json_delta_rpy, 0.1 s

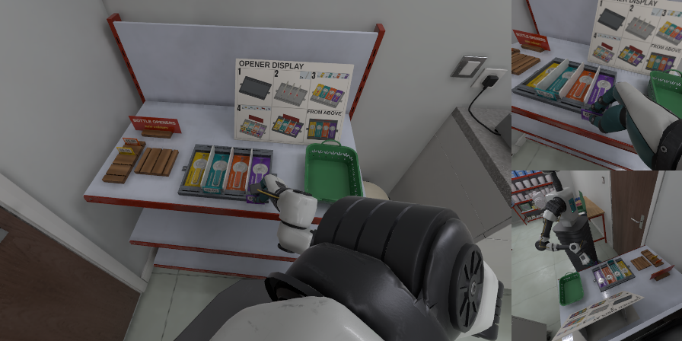R 318 -351 914, 44 26 -86, 58 -82 5, 0, tips 15 39 124, 24 51 126, 7 52 125, -11 43 56, -22 42 51. Base. Head -46 51. Camera 41 -60 1543, 43 -45 -78, -72 -69 0

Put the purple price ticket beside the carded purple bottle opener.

{"arm": {"position": {"x": 1.1, "y": -1.1, "z": -0.1}, "rotation": {"roll": -0.1, "pitch": 0.1, "yaw": -0.3}, "grip": 0.01}}
